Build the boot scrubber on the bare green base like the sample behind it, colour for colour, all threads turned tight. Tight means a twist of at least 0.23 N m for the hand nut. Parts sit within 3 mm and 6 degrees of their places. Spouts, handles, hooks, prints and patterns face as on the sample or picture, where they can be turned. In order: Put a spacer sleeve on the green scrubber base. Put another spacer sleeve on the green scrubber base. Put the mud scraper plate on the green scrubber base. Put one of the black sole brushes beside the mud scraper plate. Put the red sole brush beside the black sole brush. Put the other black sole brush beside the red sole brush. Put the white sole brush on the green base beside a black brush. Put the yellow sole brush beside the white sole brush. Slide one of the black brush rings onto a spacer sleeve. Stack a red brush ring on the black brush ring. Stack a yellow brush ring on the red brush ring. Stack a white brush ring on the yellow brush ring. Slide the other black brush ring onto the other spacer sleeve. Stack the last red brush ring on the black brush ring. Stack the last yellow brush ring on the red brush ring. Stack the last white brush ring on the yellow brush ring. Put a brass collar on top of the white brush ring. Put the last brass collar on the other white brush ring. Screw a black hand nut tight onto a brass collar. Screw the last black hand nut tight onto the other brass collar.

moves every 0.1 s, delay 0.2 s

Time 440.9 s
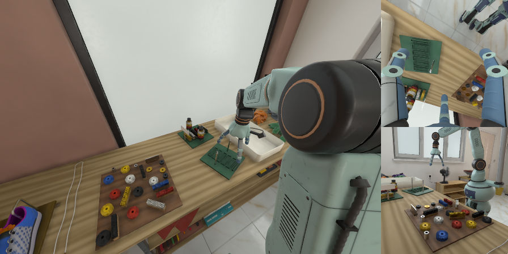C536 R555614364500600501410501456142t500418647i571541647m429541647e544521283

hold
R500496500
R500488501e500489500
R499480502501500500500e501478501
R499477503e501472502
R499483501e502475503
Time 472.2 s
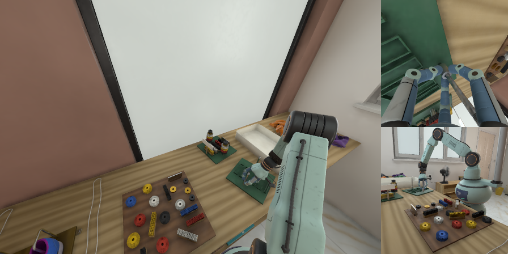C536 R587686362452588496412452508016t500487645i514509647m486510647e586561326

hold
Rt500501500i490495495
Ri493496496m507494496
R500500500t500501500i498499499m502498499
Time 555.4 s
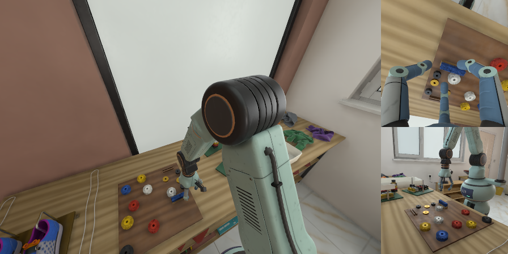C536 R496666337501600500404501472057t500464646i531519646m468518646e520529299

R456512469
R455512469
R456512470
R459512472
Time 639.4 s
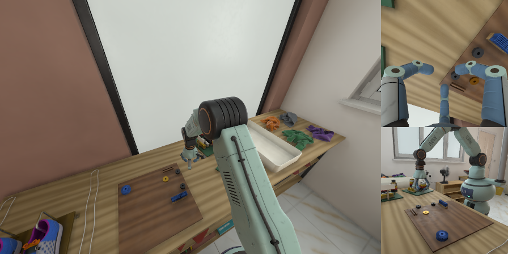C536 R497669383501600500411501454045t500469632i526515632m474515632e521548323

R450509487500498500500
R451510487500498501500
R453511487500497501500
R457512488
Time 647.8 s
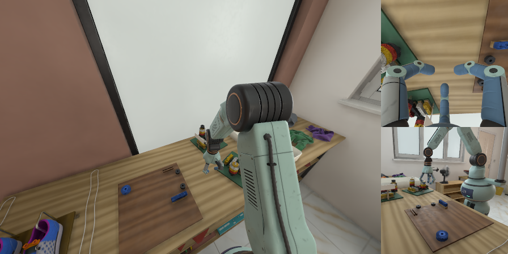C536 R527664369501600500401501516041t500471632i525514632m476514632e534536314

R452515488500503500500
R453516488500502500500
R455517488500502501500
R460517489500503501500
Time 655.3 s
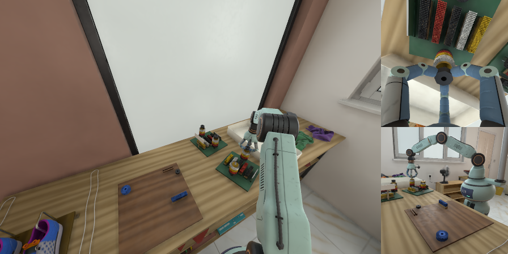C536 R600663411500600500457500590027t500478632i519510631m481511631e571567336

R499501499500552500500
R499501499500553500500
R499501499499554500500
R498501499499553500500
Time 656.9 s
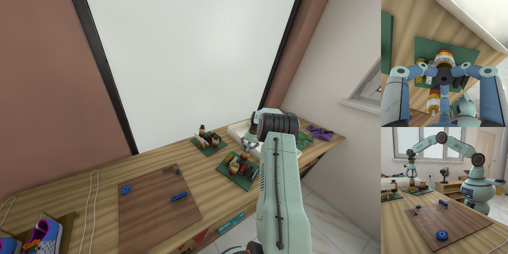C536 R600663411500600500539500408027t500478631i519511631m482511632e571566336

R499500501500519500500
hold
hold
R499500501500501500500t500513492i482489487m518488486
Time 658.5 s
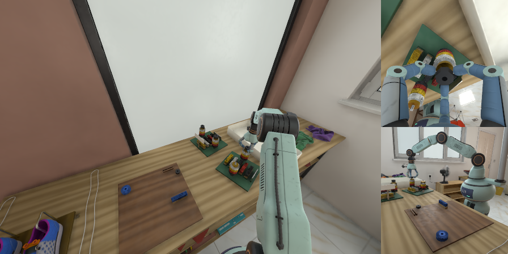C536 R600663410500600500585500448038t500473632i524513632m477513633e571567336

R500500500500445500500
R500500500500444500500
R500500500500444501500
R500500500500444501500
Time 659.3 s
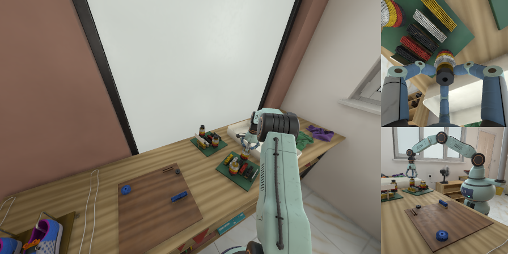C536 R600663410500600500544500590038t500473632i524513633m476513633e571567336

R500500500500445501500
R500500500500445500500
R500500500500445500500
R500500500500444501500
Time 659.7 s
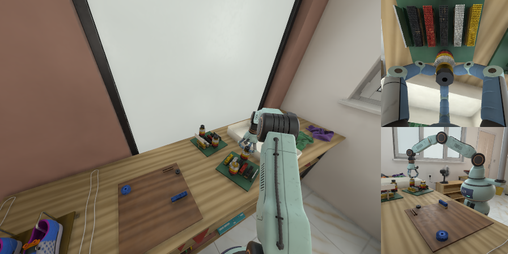C536 R600663410500600500464500593038t500473632i524513633m476513633e571567336

R500500500500445501500
R500500500501445500500
R500500500501446500500
R500500500500444501500
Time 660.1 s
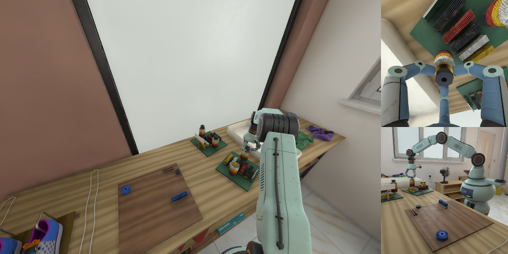C536 R600663410500600500406500535038t500473632i524513633m476513633e571567336

R500500500500445501500
R500500500500445500500
R500500500500449500500t500505500i496498500m504498500
R500500500500466500500
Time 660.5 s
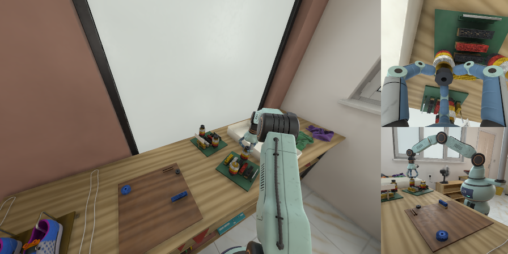C536 R600663410500600500411500454038t500473632i524513633m476513633e571567336

R500500500500485500500i496498500m504498500
R500500500t500498500i496498500m504498500
Ri496498500m501500500
Rt500499500i499500500
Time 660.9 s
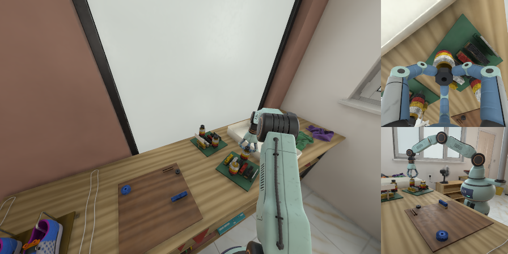C536 R600663410500600500445500417031t500476633i520512633m479512633e571567336

Rt500508496i490495494m510494494
R500500500500504500500t500513493i485492489m516491489
R500500500500523500500t500510495i487493491m514492491
R500500500500544500500t500511494i485492489m515491489
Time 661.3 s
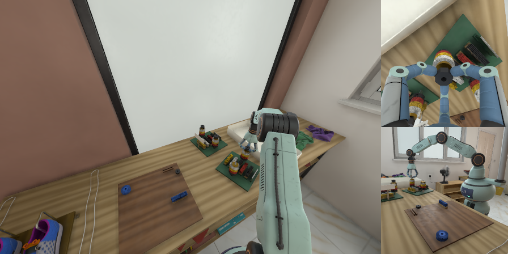C536 R600663410500600500444500417028t500476632i518510632m481511632e571567336

R500500500500554500500t500513493i482491487m517490487
R500500500500554499500t500514492i480489485m519489485
R500500500500555499500t500516490i478488482m522487482
R500500500500556500500t500518489i476487480m524486480
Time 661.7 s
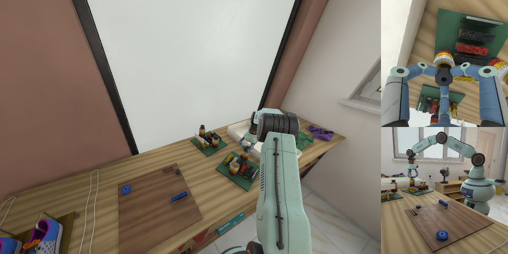C536 R600663410500600500406500467027t500477632i518510632m482511632e571567336

R500500500500556500500
R500500500500555500500
R500500499500556500500
R500500499499556500500
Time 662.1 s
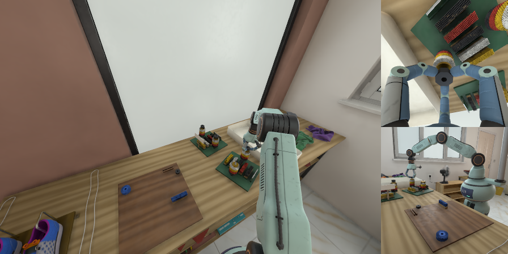C536 R600663410500600500412500547027t500477632i519510632m482511632e571567336

R500500499499556500500
R500500500500554499500
R500500499500554499500
R500499499500555499500
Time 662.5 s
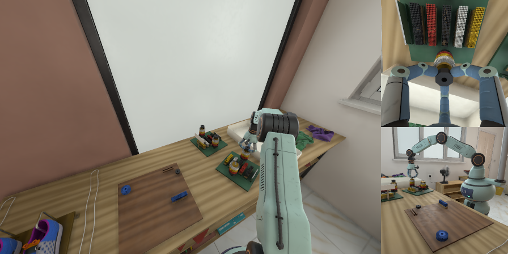C536 R600664410500600500476500597027t500478632i518511632m482511632e571567336

R500499500500557499500
R500499499500557499500
R500499499501555500500
R500499499501555499500
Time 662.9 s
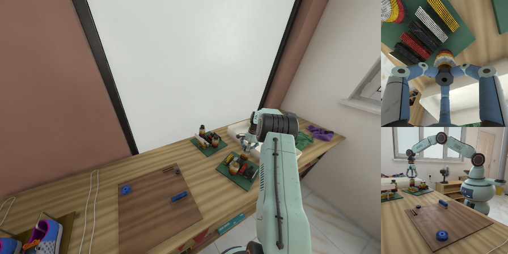C536 R600664410500600499556501583026t500478632i518510632m483512632e571567336

R500499499500554499500
R500499499500555499500
R500499499500556499500
R500499499500556499500
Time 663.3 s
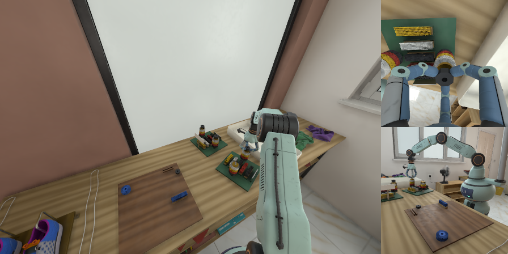C536 R600664410499600500599501515026t500478632i519510632m483512632e571567336

R500499499500555499500i475489480m522485480
R500499499500555499500
R500499499499555499500
R500499499499556499500
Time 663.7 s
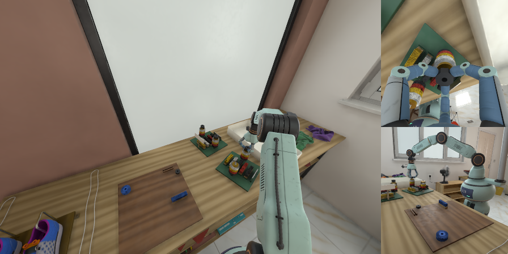C536 R600664411499600500577501437026t500478632i518510632m483512632e571567336

R500499499499554498500
R499499499499551499500t500513492i481492487m518488486
R499499499500534499500t500504497i493497496m507495496
R499499500500514499500t500499500i501500500m500501500
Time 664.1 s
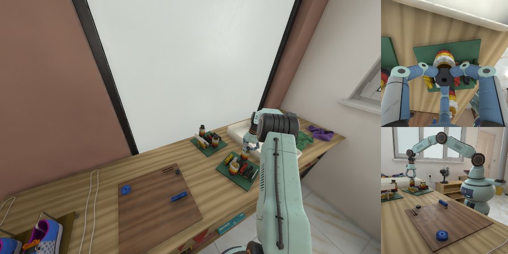C536 R600664410500600500507500400026t500479631i518509631m482511632e571567336

R499499500500501500500t500497500i502501500m498502500
R500499500500493500500t500496500i503503500m496502500
R500500500500474500500t500495500i504504500m495502500
R500500500500455500500
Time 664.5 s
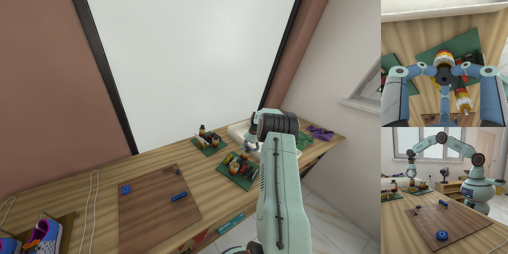C536 R600664410500600500487500401031t500475632i521510632m481512632e571567336

R500500500500447500500t500499500
R500500500500446501500i501501500m499500500
R500500500500446501500
R500500500500445500500
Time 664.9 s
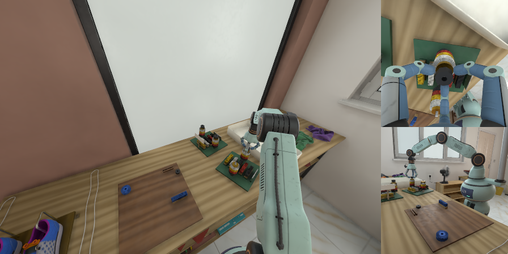C536 R600664410500600500551500414040t500472632i524514632m477514632e571567336

R500500500500445500500
R500500500500445501500t500500501
R500500500500445501500
R500500500500445501500
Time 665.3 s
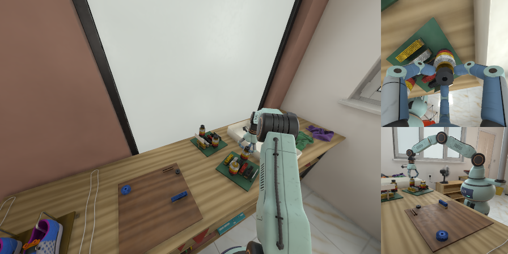C536 R600664410500600500598500479039t500472632i524514632m476514632e571567336

R500500500500445501500
R500500500500446501500
R500500500500445501500
R500500500501445500500
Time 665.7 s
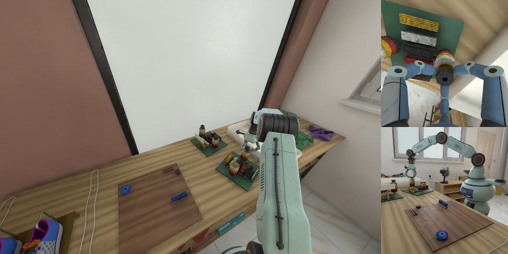C536 R600664410500600500582500557039t500472633i524514632m476514632e571567336

R500500500501445500500
R500500500500446500500
R500500500500445501500
R500500500500445501500
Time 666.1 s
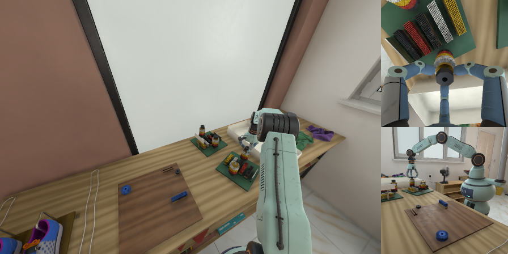C536 R600663410500600500514500599039t500472633i524514632m476514632e571566336

R500500500500445500500
R500500500500445500500
R500500500500444500500
R500500500500445501500
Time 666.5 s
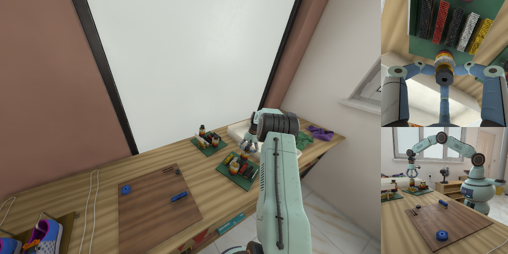C536 R600664410500600500436500577039t500472633i524514632m476514632e571567336

R500500500500445501500
R500500500500445500500
R500500500500445500500
R500500500500444501500
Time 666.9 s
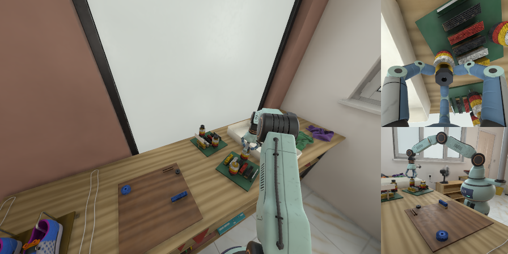C536 R600664410500600500400500506039t500472633i524514632m476514632e571567336

R500500500501445501500
R500500500501448500500t500505500i496498500m504498500
R500500500500466500500
R500500500500487500500t500505500i496498500m504497500
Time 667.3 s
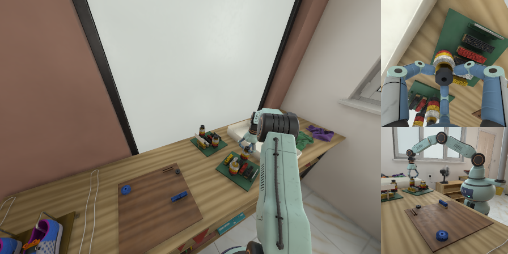C536 R600664410500600500428500430039t500472633i524514632m476514632e571567336

R500500500500497500500t500499500i496498500m504497500
Ri496498500m500499500
R500500500500500500500i496498500m500500499
Rt500504498i496497498m506497497
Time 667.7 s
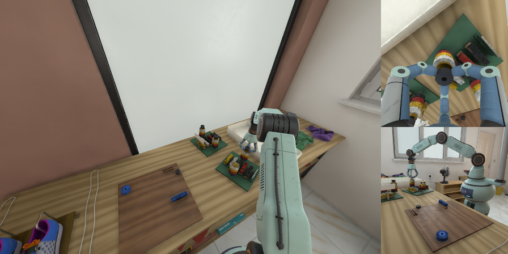C536 R600664410500600500445500417031t500476633i520511632m480511633e571567336

R500500500500504500500t500510495i489493492m514493492
R500500500500523500500i489493492
R500500500500544500500t500510494i486493490m515491490
R500500500500553500500t500512493i484492488m516490488
R501500500500555499500t500514492i482491486m519489486
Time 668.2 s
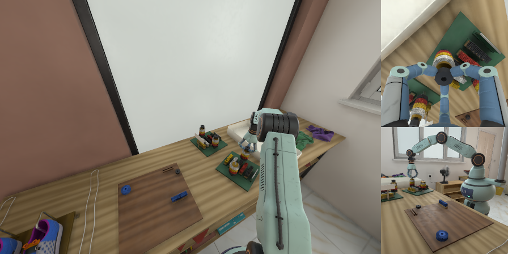C536 R600664410500600500433500426028t500477632i518510632m481511632e571567336

R501499500499555499500t500515491i480489484m521488484
R501499500500555500500t500516490i478488482m523487482
R501499499500555500500t500517489i477487481m524486481
R501499499500556499500m523486481
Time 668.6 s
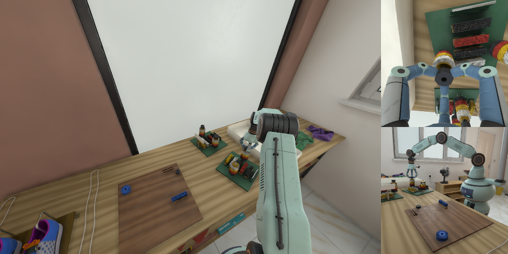C536 R600664410500600500400500498027t500478632i518510632m482511632e571567336

R500499499500556499500
R500499499500555499500
R500499499500556500500
R500499498500556500500
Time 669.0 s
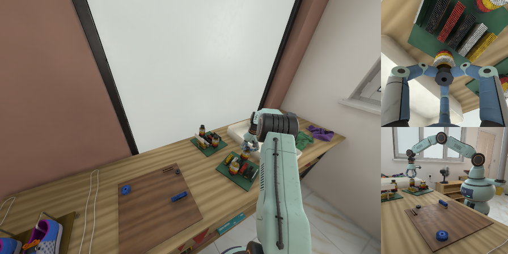C536 R600664411500600500431500572026t500478632i518510631m482511632e571567336

R500499498500556499500
R500499499499556499500
R499499499499555499500
R499499499500555499500
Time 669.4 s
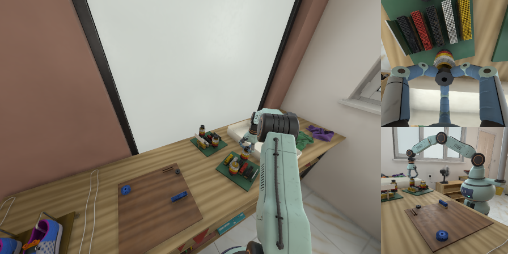C536 R600664411500600500507500600026t500478632i519510631m482511632e571567336

R499499499500556499500i476488481
R499499499499556499500
R499499499499555499500
R499499499499556499500
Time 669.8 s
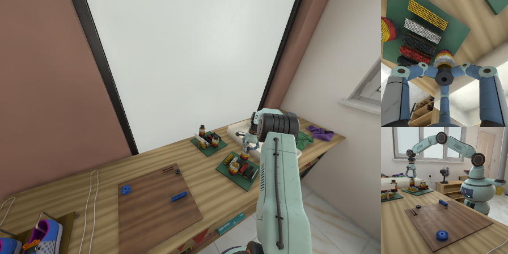C536 R600664411500600501579500562026t500478632i519510631m482511632e571567336

R499499499499556499500
R499499500499555500500
R499499500499556500500
R499499500499556499500
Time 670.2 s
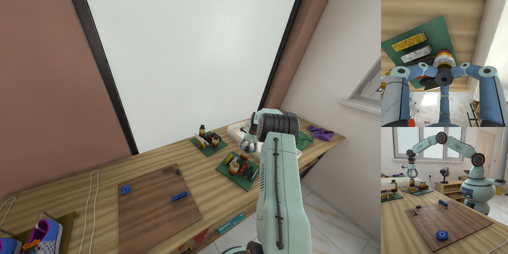C536 R600664410500600500599500483026t500478632i519510631m482511632e571567336

R499499500499555499500
R499499500500556500500
R500499500500554500500
R500499500499551500500t500513492i480491487m519489486
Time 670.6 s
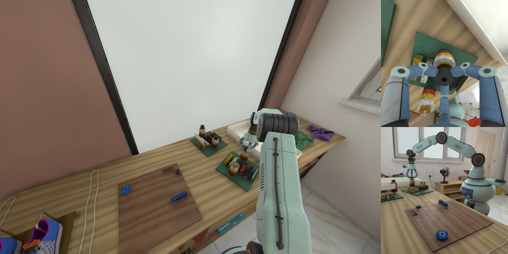C536 R600664410501600500553500415026t500478632i519510632m482511632e571567336

R500499500499534500500t500505497i492497496m507496496
R500499500500514500500t500499500i501500500m499500500
R500499500500501501500t500497500i503501500m498501500
R500500500500493501500t500495500i504502500m497502500
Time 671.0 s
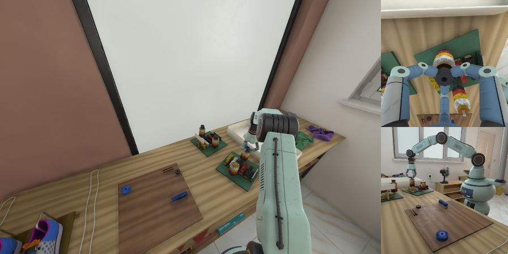C536 R600664410500600500487500401027t500478632i519510632m482511632e571567336

R500500500500474500500
R500500500500455500500t500498500m498501500
R500500500500447501500i501501500m498501500
R500500500500446501500i501501500
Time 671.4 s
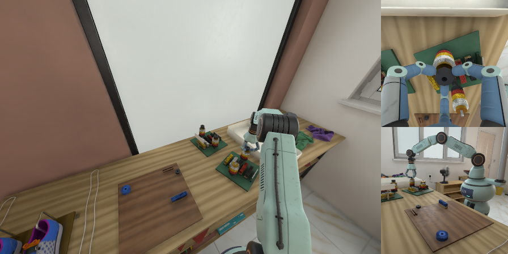C536 R600664410500600500502500400035t500473632i522512632m479513632e571567336

R500500500501444501500
R500500500501445501500m499500500
R500500500500445500500
R500500500500445500500
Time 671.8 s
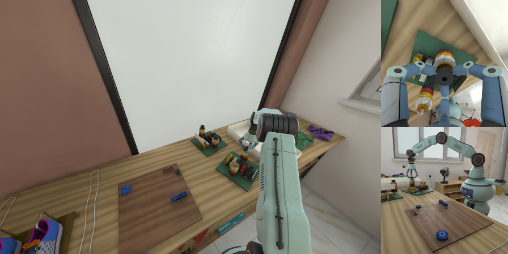C536 R600664410500600500574500433038t500473632i523513632m477514633e571567336

R500500500500446501500
R501500500500446501500
R500500500500445500500
R500500500500445500500
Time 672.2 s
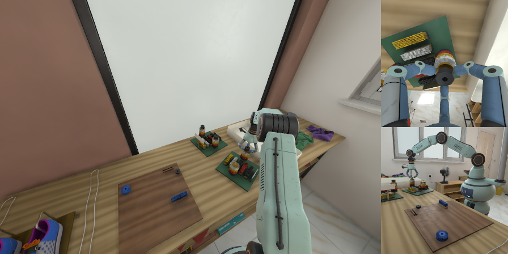C536 R600664410500600500600500509038t500473632i523513632m476514633e571567336

R500500500500446501500
R500500500500445501500
R500500500500444501500
R500500500500445501500
